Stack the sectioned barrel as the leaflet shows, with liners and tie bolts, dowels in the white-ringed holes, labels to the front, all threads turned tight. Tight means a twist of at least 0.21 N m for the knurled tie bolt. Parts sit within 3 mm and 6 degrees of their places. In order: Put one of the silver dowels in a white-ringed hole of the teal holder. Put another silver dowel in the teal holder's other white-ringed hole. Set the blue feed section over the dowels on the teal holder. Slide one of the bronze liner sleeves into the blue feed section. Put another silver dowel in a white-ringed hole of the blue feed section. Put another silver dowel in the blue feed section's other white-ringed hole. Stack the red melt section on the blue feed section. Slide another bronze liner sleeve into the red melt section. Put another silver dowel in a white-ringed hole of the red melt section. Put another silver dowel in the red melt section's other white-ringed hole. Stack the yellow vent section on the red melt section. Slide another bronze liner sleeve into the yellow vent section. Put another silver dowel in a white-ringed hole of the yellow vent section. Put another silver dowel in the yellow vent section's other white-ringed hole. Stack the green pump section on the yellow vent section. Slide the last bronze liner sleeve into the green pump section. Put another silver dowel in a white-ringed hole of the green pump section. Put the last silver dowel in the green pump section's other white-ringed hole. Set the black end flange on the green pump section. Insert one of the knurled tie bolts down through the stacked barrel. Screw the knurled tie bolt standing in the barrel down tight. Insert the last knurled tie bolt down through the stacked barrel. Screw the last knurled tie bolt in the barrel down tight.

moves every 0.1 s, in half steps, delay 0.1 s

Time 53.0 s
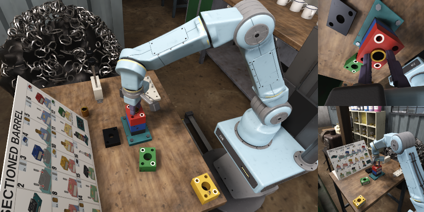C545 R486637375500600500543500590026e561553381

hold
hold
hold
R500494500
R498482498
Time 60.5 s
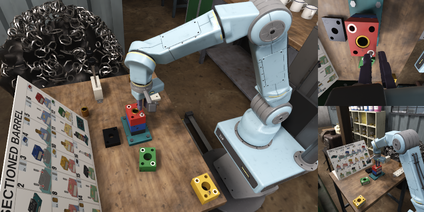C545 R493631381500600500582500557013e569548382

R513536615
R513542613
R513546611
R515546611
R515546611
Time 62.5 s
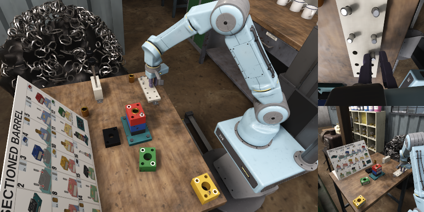C545 R501660440500600500582500557007e556557408

hold
hold
hold
R500492500
R500476500
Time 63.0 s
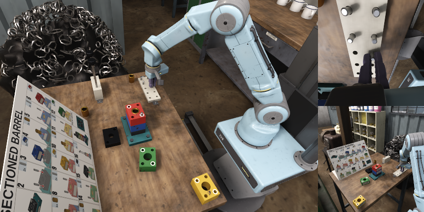C545 R501660440500600500582500557006e556557408

R495460484
R484452457
R473446429
R468446408
R464446398
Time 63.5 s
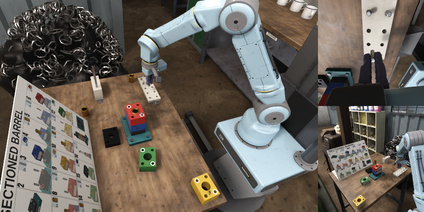C545 R497648429500600500582500557006e559554402

R464448400
R464448400
R463446394498500500500
R463454394
R463468396
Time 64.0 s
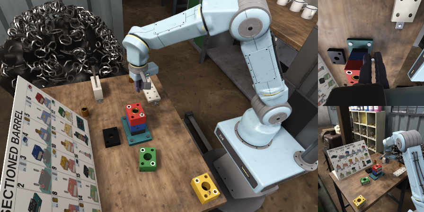C545 R487633401500600500582500557006e562552389

R468484408
R477502433
R486512461
hold
R498502498
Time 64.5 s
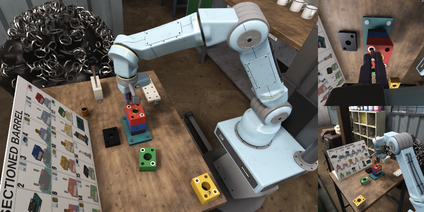C545 R480632382500600500582500557006e558555381

hold
R500500500
R500500500
R500502500
R500506500
R500510500
R500512500
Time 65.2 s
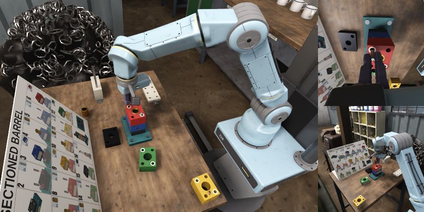C545 R480633382500600500582500557006e558555380

R500512500
R500512500
R500512500
R500510500
R500508500
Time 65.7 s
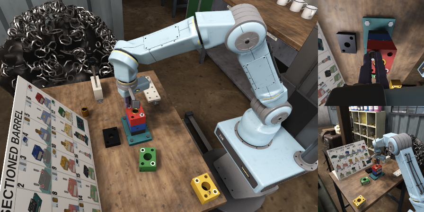C545 R480636382500600500582500557006e557556380

hold
hold
R500500500500500500510
R500500500500500500507
hold
hold
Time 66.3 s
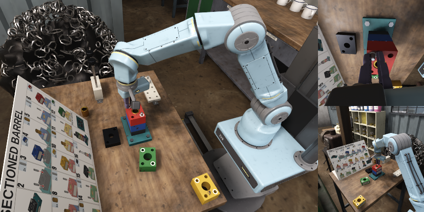C545 R480637382500600500582500557014e556556380

R500498500
R498484498
R498468494
R519474473500502500500
R544492450500504500540
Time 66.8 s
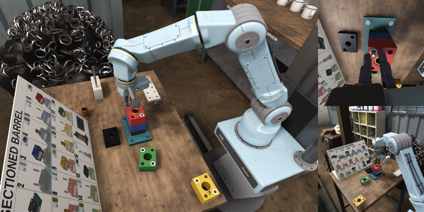C545 R480633382500600500582500557014e557556380

R563510429500506500540
R574520419500508500540
R576526415500506500540
R578526415500506500527
R580526411500506500500
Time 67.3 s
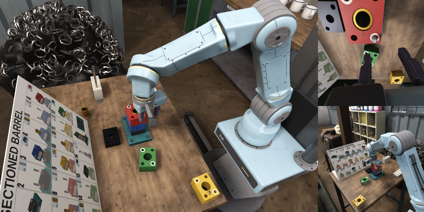C545 R497636363500600500585500552055e570549373

R578526413500506500500
R578526413498508498500
R578526415498508498500
R578526413500506500500
R576524415500506500500
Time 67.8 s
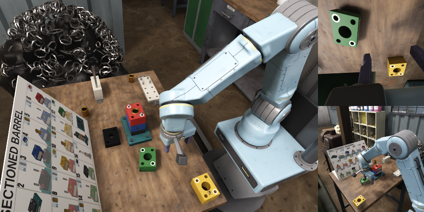C545 R519643339500600500589500546067e581546365

R576524417500506498500e523502473
R572526421500506498500
R557528438500504500500
R538524460498502500500
R519514479498502500500
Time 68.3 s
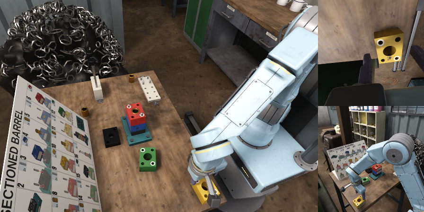C545 R538650318500600501591500541067e587547357

R506506492
hold
hold
R500514504
R500528506
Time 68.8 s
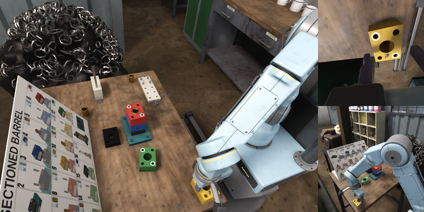C545 R540652316500600500591500540067e587547355

R502540506
R504542504500500500460
R504528502500500500460
R502510500500500500460
R502500500500500500460
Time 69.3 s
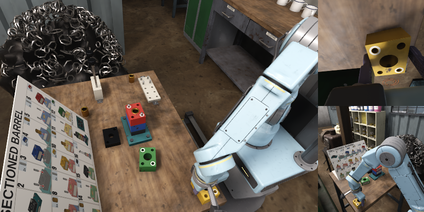C545 R541661317500600500591500540056e584550352

R502500500500500500490
R502500500500500500490
R500498498500500500490
R500488498
R496472502
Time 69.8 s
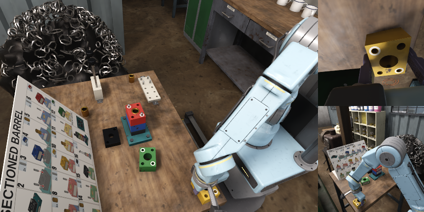C545 R541661317500600500591500540055e584550352

R479452521
R458436542500502498500
R439434561
R429434571500504500500
R427440573
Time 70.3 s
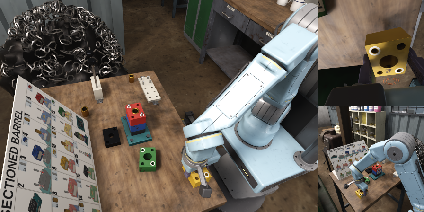C545 R529646329500600500592500539055e585546362

R427438575
R429440575502504498500
R427440575
R425446575500504500500
R423450577
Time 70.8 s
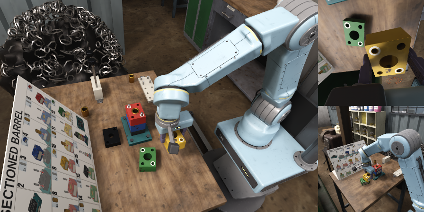C545 R508631349500600500593500537055e579545370

R420464579500502500500
R416478582
R418490582502504500500
R427496577
R441502559
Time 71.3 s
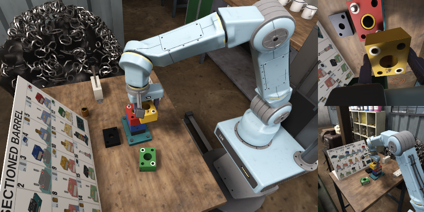C545 R488627369499600500594501535055e568550374

R460508540500502498500
R483504517
hold
R502494500
hold
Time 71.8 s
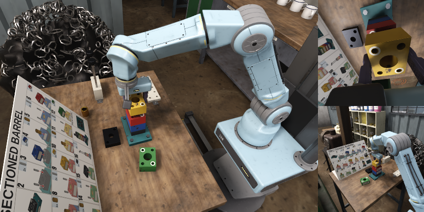C545 R481628376500600500594500534055e559555376

hold
hold
R500498498500498498500
R498502498
R500506500
R502506500
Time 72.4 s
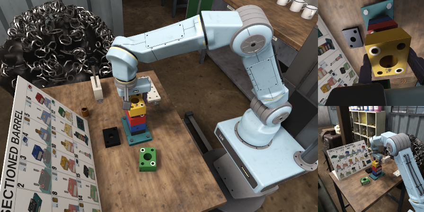C545 R480630376500600500594500535055e559555376

R502506500
R502506500
R502506502
R502504500
R500504500
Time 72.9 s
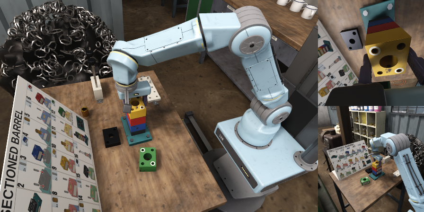C545 R480633376500600500594500534055e558556376

hold
R500500500
hold
hold
R500494500
hold
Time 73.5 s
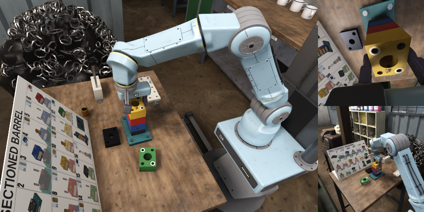C545 R480633376500600500594500534055e558556376

hold
hold
R500500500500500500510
R500500500500500500507
hold
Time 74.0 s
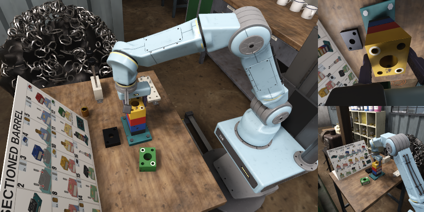C545 R480633376500600500594500534058e558556376

hold
R500492500
R498468498
R496450510500504500500
R494448542500516500500
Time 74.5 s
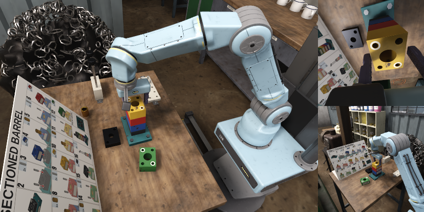C545 R480627376500600500594500533063e559555377

R493466578500526500500
R489502604500532500500
R487530620500534500476
R488546624500534500500
R490550624500534500500
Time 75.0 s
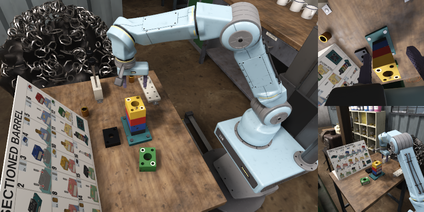C545 R477627401500600500600500508057e556556384

R489552622500532500500
R487552624500532500500
R489550618500532500500
R489550620502534500500
R489550618500532500500
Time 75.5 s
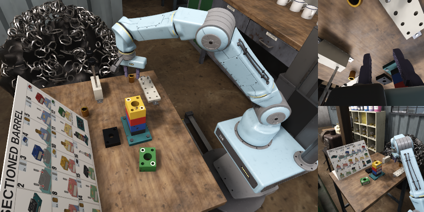C545 R474641434500600500597499477039e545566397

R491548606500528502500
R494544582500522502500
R496532548500514500500
R497516520
hold
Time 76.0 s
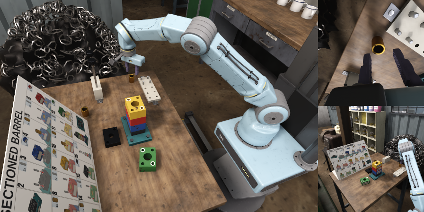C545 R472652456501600499590499457039e536579411

hold
hold
hold
R498514496
R496526494
R500526494
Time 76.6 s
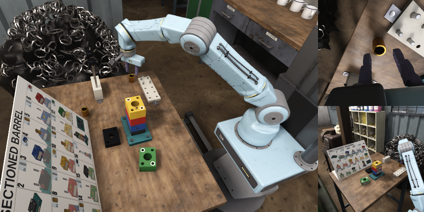C545 R472654455500600500590499457039e535579411

R504516496502500502461
R504508498
R502502500500500500500
R500500500
hold
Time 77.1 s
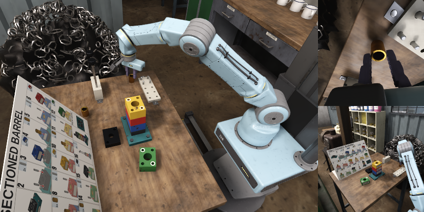C545 R473657455500600500590500457027e536579410

hold
R500498500
R500486500
R500470496
R505454470
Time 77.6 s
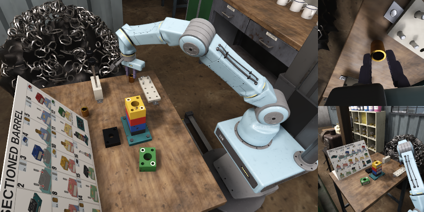C545 R473655455500600500590500457026e536578410

R509442438
R514434413
R517430397
R517432393
R517430391
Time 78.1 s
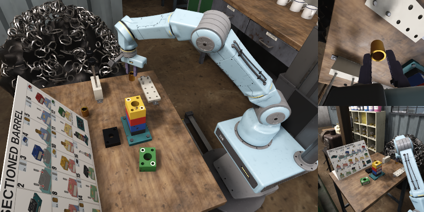C545 R475641437499600500590501457026e544567398

R517430393
R517434393
R517438389
R519444385
R519464387
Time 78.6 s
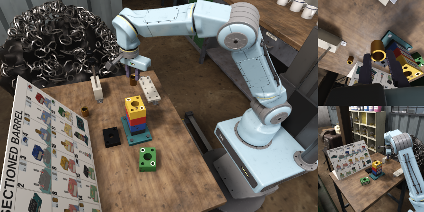C545 R480622407500600500591501458026e557556382

R517482385
R514500405
R509510438
R503510470
hold
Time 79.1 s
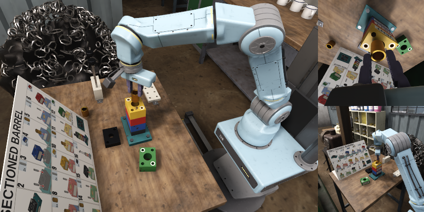C545 R484618381500600501590500457026e564553372

hold
R500500500
hold
R498500500
R496502500
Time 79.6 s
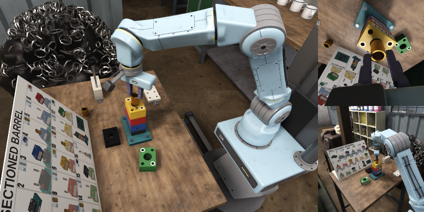C545 R484619379500600500591500458026e564553371

R498506500
R500508500
R500510500
R500512500
R500510500
